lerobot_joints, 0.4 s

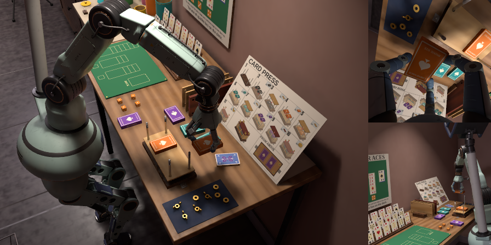R joints 51 25 87 9 62 -144, 334 -407 171, 0 0 -100, 1 100 0, 69, tips 0 -48 146, 34 21 146, -34 21 146. Torso joints 228. Base. Camera -105 -1112 1079, 32 63 -71, 89 -45 0
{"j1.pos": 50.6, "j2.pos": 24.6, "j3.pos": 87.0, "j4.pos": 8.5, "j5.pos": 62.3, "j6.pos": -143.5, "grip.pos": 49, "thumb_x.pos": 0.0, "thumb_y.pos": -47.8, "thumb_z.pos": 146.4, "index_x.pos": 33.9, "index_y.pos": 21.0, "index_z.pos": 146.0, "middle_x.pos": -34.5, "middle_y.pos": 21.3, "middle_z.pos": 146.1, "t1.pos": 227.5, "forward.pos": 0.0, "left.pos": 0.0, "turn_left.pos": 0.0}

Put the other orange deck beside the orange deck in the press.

{"j1.pos": 52.2, "j2.pos": 12.4, "j3.pos": 106.6, "j4.pos": 9.2, "j5.pos": 55.8, "j6.pos": -146.6, "grip.pos": 38, "thumb_x.pos": 0.0, "thumb_y.pos": -34.1, "thumb_z.pos": 144.7, "index_x.pos": 33.9, "index_y.pos": 12.0, "index_z.pos": 145.0, "middle_x.pos": -33.5, "middle_y.pos": 12.3, "middle_z.pos": 145.1, "t1.pos": 227.5, "forward.pos": 0.1, "left.pos": 0.0, "turn_left.pos": 0.0}
